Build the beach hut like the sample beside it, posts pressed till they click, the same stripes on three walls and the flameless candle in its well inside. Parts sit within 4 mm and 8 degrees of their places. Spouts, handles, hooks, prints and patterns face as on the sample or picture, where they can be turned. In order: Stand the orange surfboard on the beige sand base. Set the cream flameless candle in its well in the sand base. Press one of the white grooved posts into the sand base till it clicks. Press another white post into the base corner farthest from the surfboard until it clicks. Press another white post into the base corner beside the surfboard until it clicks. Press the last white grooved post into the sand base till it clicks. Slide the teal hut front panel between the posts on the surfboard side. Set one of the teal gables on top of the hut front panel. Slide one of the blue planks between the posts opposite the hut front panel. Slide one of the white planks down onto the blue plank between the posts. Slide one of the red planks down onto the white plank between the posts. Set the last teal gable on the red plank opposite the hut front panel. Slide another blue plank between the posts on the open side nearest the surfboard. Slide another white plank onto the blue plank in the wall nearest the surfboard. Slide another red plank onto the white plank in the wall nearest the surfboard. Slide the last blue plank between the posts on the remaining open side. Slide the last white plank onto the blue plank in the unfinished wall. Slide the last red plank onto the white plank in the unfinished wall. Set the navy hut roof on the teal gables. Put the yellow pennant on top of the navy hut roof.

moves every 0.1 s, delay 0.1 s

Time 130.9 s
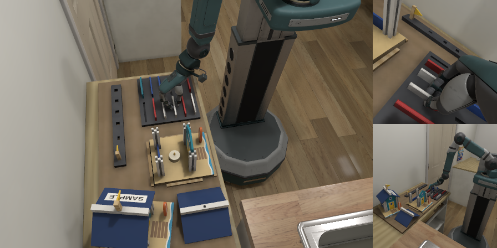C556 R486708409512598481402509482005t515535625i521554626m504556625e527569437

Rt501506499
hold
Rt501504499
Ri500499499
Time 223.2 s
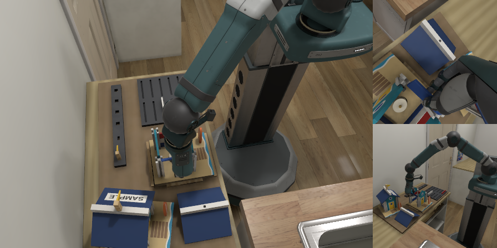C556 R491680340480582553515556419003t515537624i521555625m504556625e545568383

R499502502
R498501500500501500500
R499502500
R500502501
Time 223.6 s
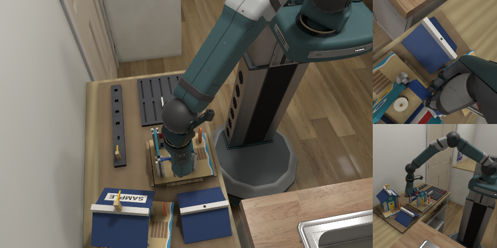C556 R490681340480582553514556419003t516537624i521555625m504556625e545569384

R500502502
R500500503
R500500504
R500500504
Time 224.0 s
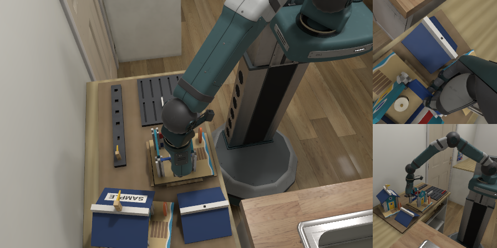C556 R490681341480582553514556419003t516537624i521555625m504556625e545568384

R500501502
R500502500
hold
R500501500
